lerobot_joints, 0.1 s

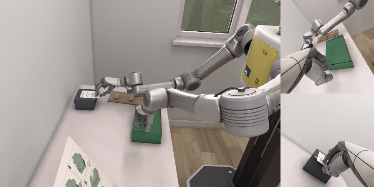R joints 36 10 -16 59 -26 -24 49, 870 -201 882, 59 0 -81, 81 0 59, 9, tips 16 38 134, 25 62 135, 6 64 135, -11 44 69. L joints 79 60 -95 113 82 -34 3, 605 142 936, -3 9 -100, -37 93 9, 18, tips 16 -34 134, 25 -68 135, 7 -67 135, -11 -68 132. Torso joints 773. Base. Camera 658 918 1598, -2 -85 -53, -100 -1 6
{"right_j1.pos": 35.6, "right_j2.pos": 9.9, "right_j3.pos": -16.0, "right_j4.pos": 59.0, "right_j5.pos": -26.4, "right_j6.pos": -24.1, "right_j7.pos": 49.2, "right_grip.pos": 8, "right_thumb_x.pos": 16.5, "right_thumb_y.pos": 38.1, "right_thumb_z.pos": 134.3, "right_index_x.pos": 25.2, "right_index_y.pos": 61.9, "right_index_z.pos": 135.1, "right_middle_x.pos": 6.4, "right_middle_y.pos": 64.4, "right_middle_z.pos": 135.0, "right_ring_x.pos": -10.6, "right_ring_y.pos": 43.6, "right_ring_z.pos": 68.8, "left_j1.pos": 79.3, "left_j2.pos": 59.9, "left_j3.pos": -95.4, "left_j4.pos": 112.8, "left_j5.pos": 82.0, "left_j6.pos": -33.6, "left_j7.pos": 2.5, "left_grip.pos": 17, "left_thumb_x.pos": 15.8, "left_thumb_y.pos": -33.5, "left_thumb_z.pos": 134.2, "left_index_x.pos": 24.8, "left_index_y.pos": -67.6, "left_index_z.pos": 135.1, "left_middle_x.pos": 6.7, "left_middle_y.pos": -67.3, "left_middle_z.pos": 135.3, "left_ring_x.pos": -11.2, "left_ring_y.pos": -68.3, "left_ring_z.pos": 131.6, "t1.pos": 772.5, "forward.pos": 0.0, "left.pos": 0.0, "turn_left.pos": 0.0}

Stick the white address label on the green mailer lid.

{"right_j1.pos": 35.7, "right_j2.pos": 10.0, "right_j3.pos": -16.2, "right_j4.pos": 58.9, "right_j5.pos": -26.0, "right_j6.pos": -24.3, "right_j7.pos": 49.1, "right_grip.pos": 0, "right_thumb_x.pos": 17.2, "right_thumb_y.pos": 46.2, "right_thumb_z.pos": 132.1, "right_index_x.pos": 25.0, "right_index_y.pos": 59.8, "right_index_z.pos": 134.5, "right_middle_x.pos": 6.2, "right_middle_y.pos": 60.9, "right_middle_z.pos": 133.6, "right_ring_x.pos": -10.6, "right_ring_y.pos": 43.6, "right_ring_z.pos": 65.9, "left_j1.pos": 79.3, "left_j2.pos": 59.8, "left_j3.pos": -95.3, "left_j4.pos": 112.7, "left_j5.pos": 82.1, "left_j6.pos": -33.6, "left_j7.pos": 2.4, "left_grip.pos": 17, "left_thumb_x.pos": 15.5, "left_thumb_y.pos": -33.9, "left_thumb_z.pos": 134.4, "left_index_x.pos": 24.9, "left_index_y.pos": -67.3, "left_index_z.pos": 135.2, "left_middle_x.pos": 6.8, "left_middle_y.pos": -67.1, "left_middle_z.pos": 134.7, "left_ring_x.pos": -11.3, "left_ring_y.pos": -68.8, "left_ring_z.pos": 131.7, "t1.pos": 772.4, "forward.pos": 0.0, "left.pos": 0.0, "turn_left.pos": 0.0}
